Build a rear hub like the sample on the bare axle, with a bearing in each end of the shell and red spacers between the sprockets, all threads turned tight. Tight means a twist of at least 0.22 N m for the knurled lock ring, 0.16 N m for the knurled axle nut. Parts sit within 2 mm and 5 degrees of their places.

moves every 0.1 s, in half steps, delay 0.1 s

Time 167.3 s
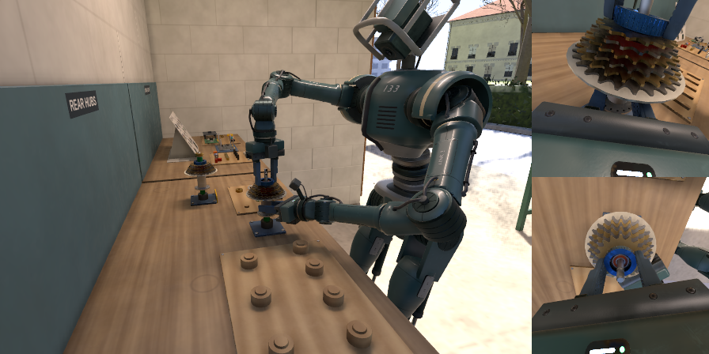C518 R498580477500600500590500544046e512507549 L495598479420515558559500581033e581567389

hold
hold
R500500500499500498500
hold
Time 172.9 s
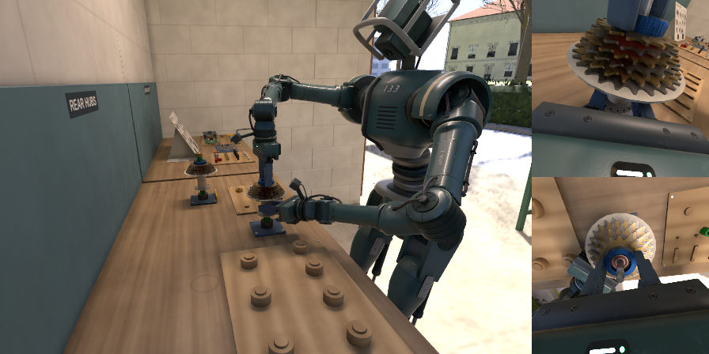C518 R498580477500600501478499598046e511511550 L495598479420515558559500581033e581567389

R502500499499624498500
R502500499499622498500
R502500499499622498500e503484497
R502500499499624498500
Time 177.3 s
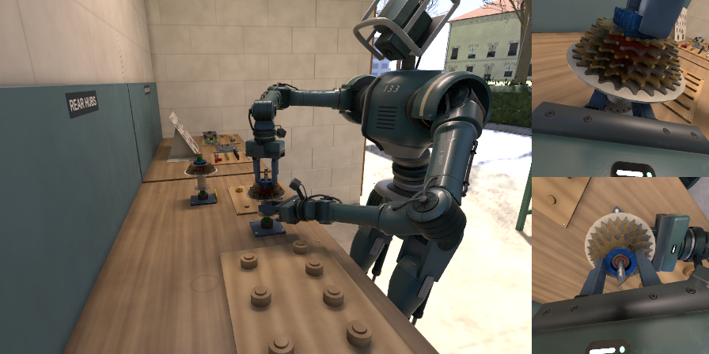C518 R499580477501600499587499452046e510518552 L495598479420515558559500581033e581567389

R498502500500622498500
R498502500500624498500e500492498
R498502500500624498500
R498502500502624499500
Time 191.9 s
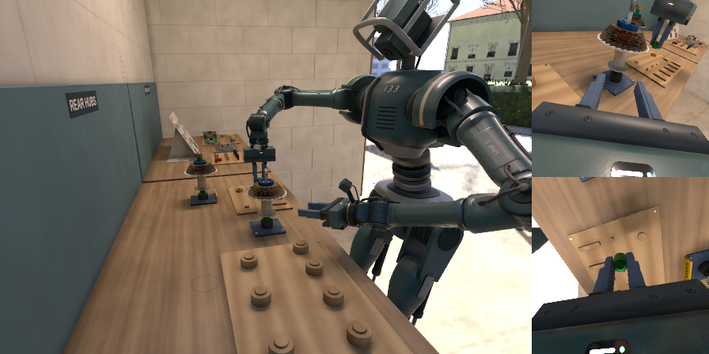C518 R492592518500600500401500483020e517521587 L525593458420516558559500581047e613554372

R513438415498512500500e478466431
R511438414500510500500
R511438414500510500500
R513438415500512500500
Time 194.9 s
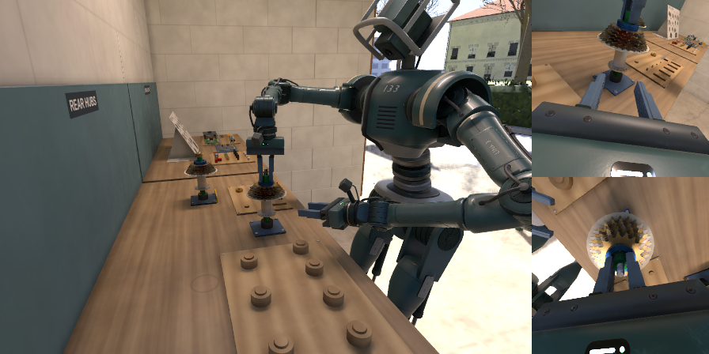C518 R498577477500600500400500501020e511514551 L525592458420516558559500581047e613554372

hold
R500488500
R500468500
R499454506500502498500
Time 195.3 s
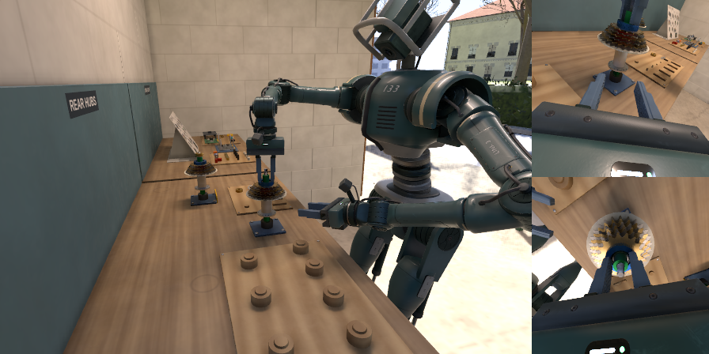C518 R499577477500600500400500501028e511514551 L525593458420516558559500581047e613554372

R497454520502504499500
R491474543507506498500
R485508568511510497500e502496542
R478536587516514496500e502502548
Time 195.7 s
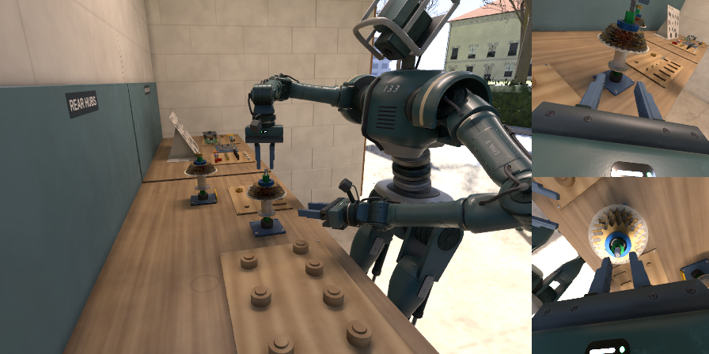C518 R498569480500600501400500503028e511510554 L525592458420516558559500581047e613554372

R476548597517516496500
R477550599517516496500
R479550602518516494500
R479550600518516494500
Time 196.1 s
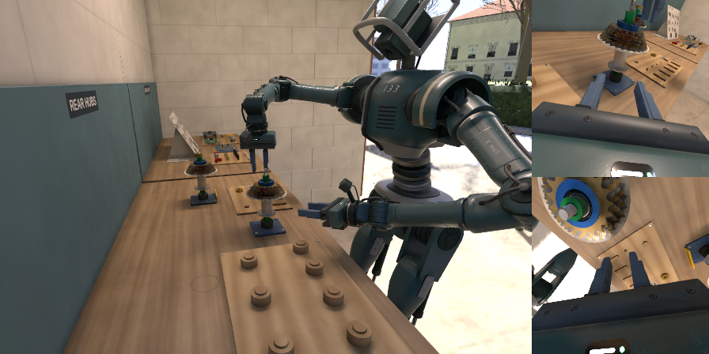C518 R493577501504599513401502515028e512513565 L525592458420516558559500581047e613554372

R477550599517516496500e509516546
R477550599517516496500e510514542
R477548599517516496500e510514535
R477548599518516494500
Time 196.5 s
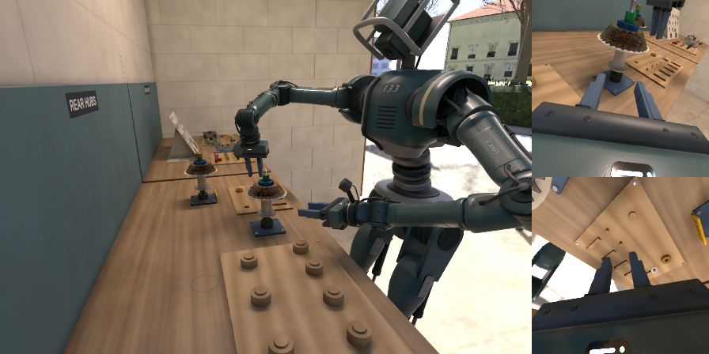C518 R489587519509597523403503525028e513517575 L525592458420516558559500581047e613554372

R479548600518516494500
R479550600517516496500
R478548598516514496500
R478548596516514496500e503520511
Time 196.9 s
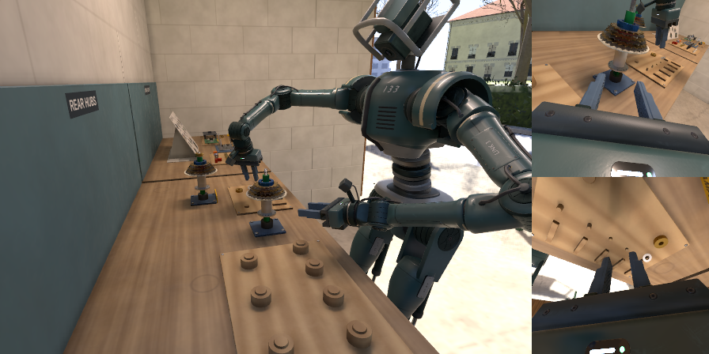C518 R483598543517592535408502538028e515521581 L525592458420516558559500581047e613554372

R480544590516514496500
R484536572513512497500
R489526551511508499500
R493512527
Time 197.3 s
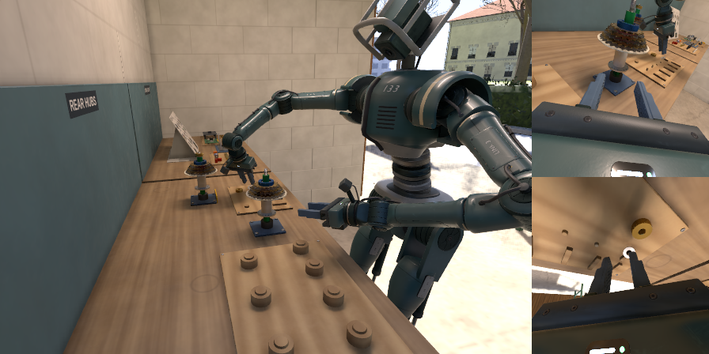C518 R479607561524587542412501548028e516526583 L525592458420516558559500581047e613554372

R498504510502502500500
R500500502
hold
hold
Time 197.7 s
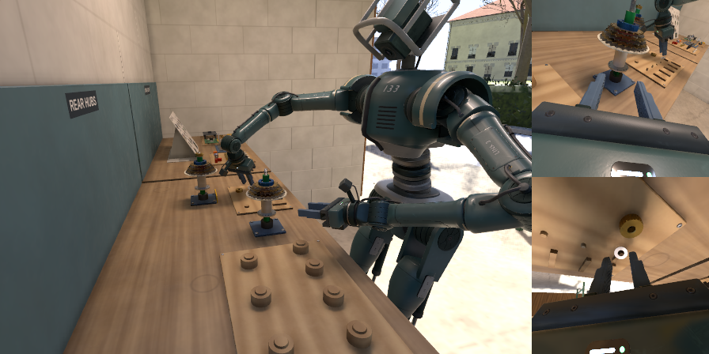C518 R478609565525586544413500550028e516527584 L525592458420516558559500581047e613554372

R502512507500498500500
R507526514
R508530518500498500500
R507526514
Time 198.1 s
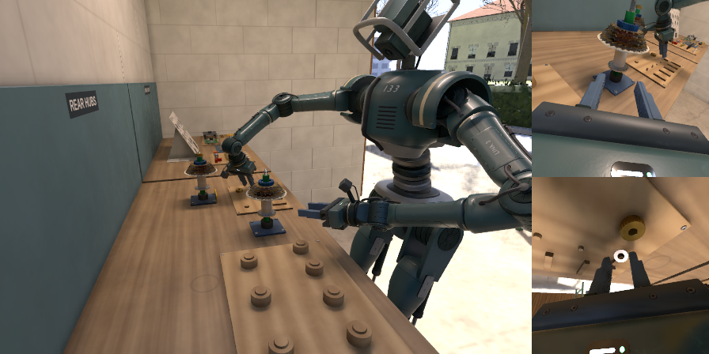C518 R479611566525586544413500549028e517528584 L525593458420516558559500581047e613554372

R506516508
R503508503
hold
hold
R500502500500500500472
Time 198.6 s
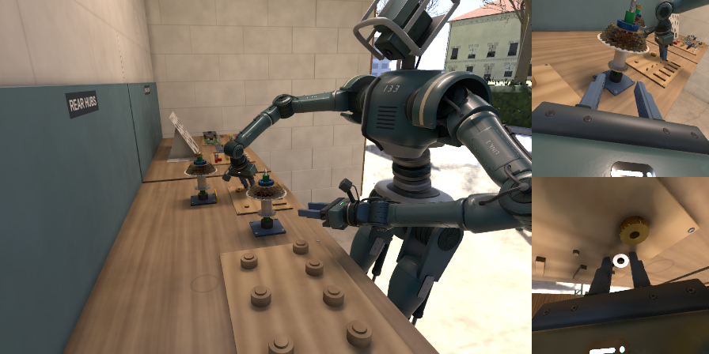C518 R480615568524586544412500548028e517530585 L525592458420516558559500581047e613554372

hold
hold
hold
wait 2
R500480502
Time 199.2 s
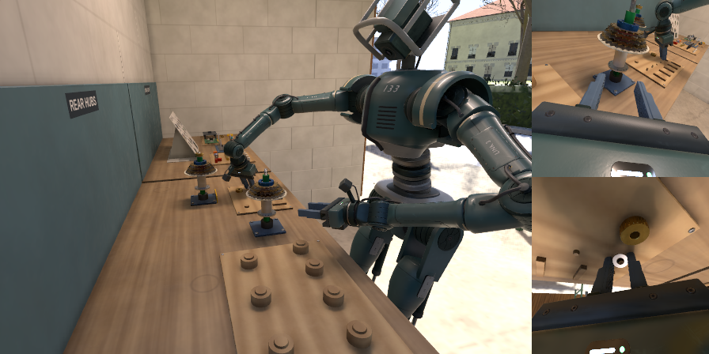C518 R480615568524586544412500548023e517530585 L525592458420516558559500581047e613554372

R500458502
R499432498e503462513
R502422492e504456516
R506432468496500501500e506464510
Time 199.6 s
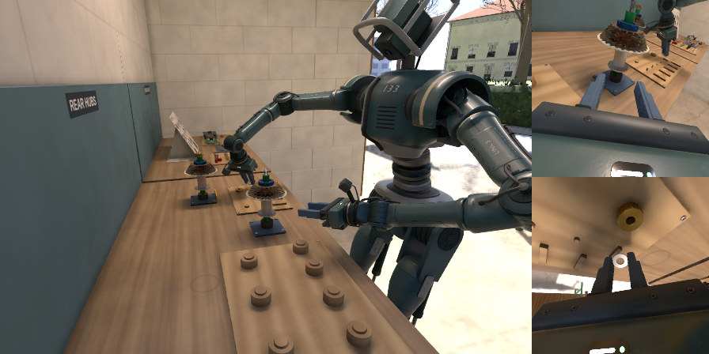C518 R480607568524586544412500548023e518526588 L525592458420516558559500581047e613554372

R512452445491500504500e500476500
R516460419488500505500
R518462403488500507500
R519462398485500509500
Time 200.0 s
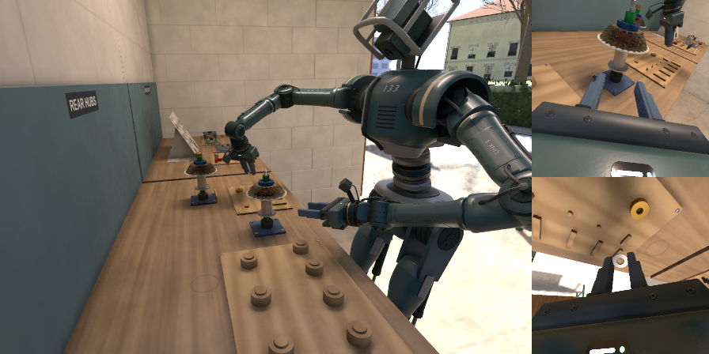C518 R482595558521589539412500548023e518520588 L525592458420516558559500581047e613554372

R519462398484500508500
R521462398484500508500e487482468
R519462398486500507500e487478462
R519460398486500507500e487482460
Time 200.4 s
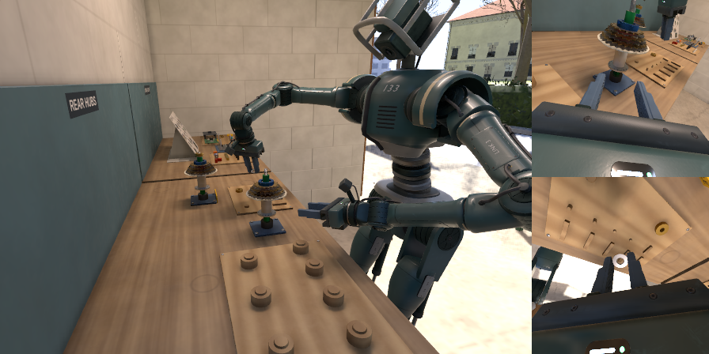C518 R486588539517594531412500548023e516517582 L525592458420516558559500581047e613554372

R519462398484500508500e488484458
R519462398484500508500e490484458
R521460398484500508500e489484452
R519460398484500508500e490484448
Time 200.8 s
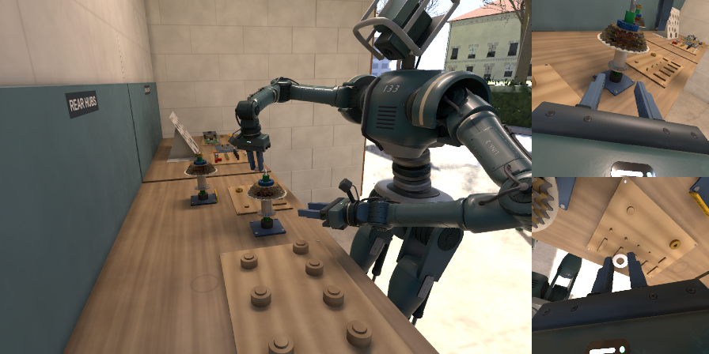C518 R491579515510598519412500548023e513513573 L525592458420516558559500581047e613554372

R519460398485500509500e493482445
R519460398485500509500e494484441
R521462400486500507500e497486439
R517466414486500507500e498488448
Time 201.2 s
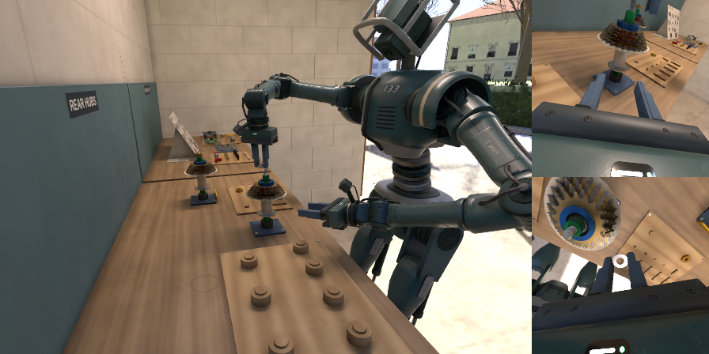C518 R495571493504600509412499548023e512509561 L525593458420516558559500581047e613554372

R514476429488500505500e501490461
R507490454491500504500
R504506476
R500510492
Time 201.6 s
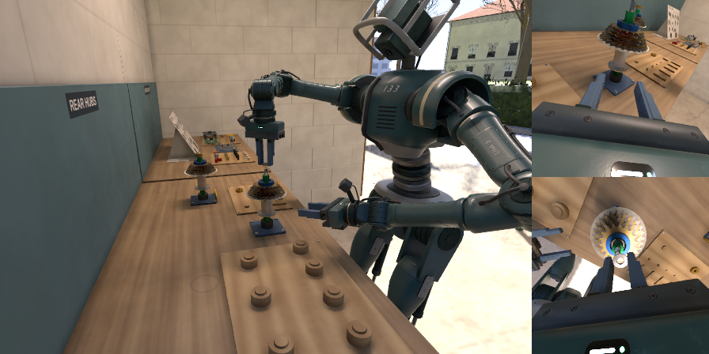C518 R498566478500600501412500548023e512507552 L525592458420516558559500581047e613554372

R500506498
hold
hold
R498504501496500501500
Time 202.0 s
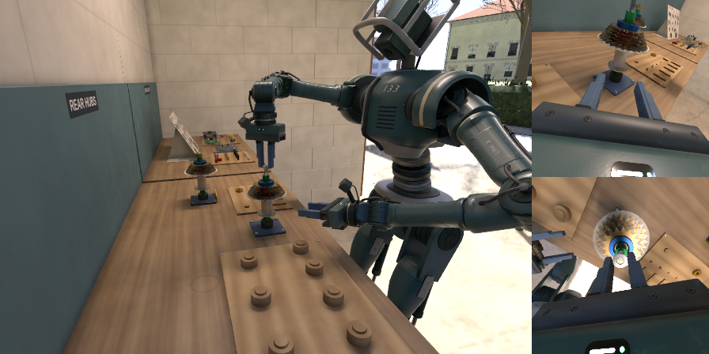C518 R499567477500600500412500548023e511508551 L525592458420516558559500581047e613554372

R497510503492500500500
R499518504
R500522502
R500524500
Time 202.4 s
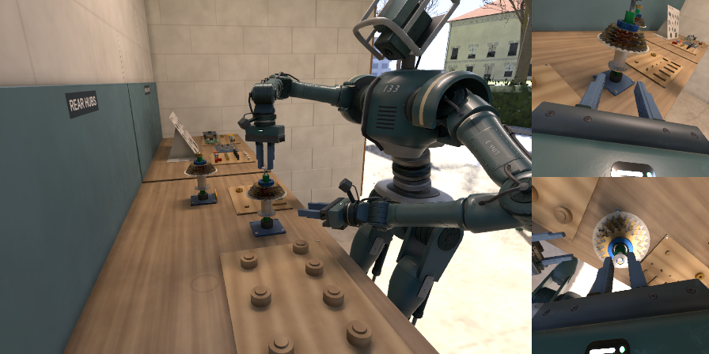C518 R498568477500600496412502548023e511509554 L525592458420516558559500581047e613554372

R500524500
R500516500
hold
hold
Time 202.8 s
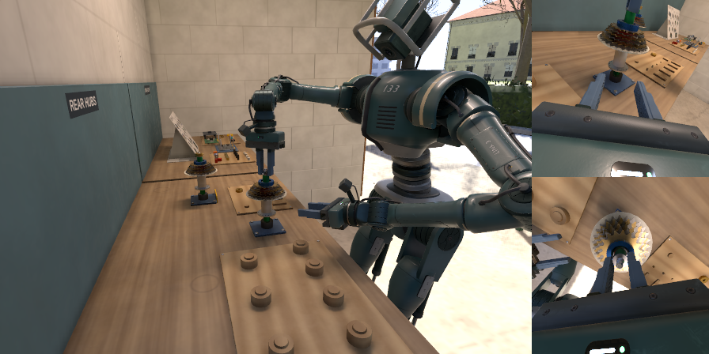C518 R498573477500600496412502548023e511512553 L525593458420516558559500581047e613554372

R500500500500500500510
R500500500500500500509
hold
hold
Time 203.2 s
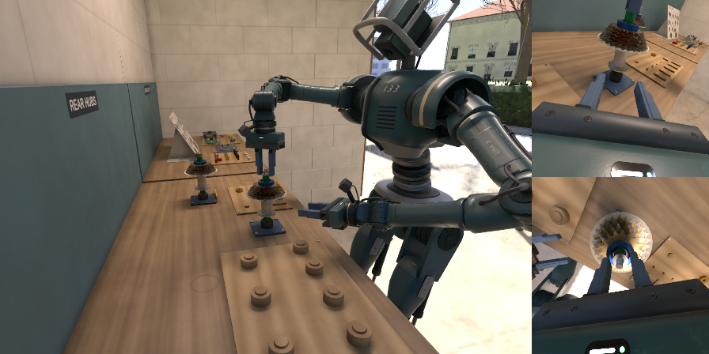C518 R498573477500600496412502548032e511512553 L525593458420516558559500581047e613554372

R500496502
R499480504
R495464511500498500510
R487468534500494500500
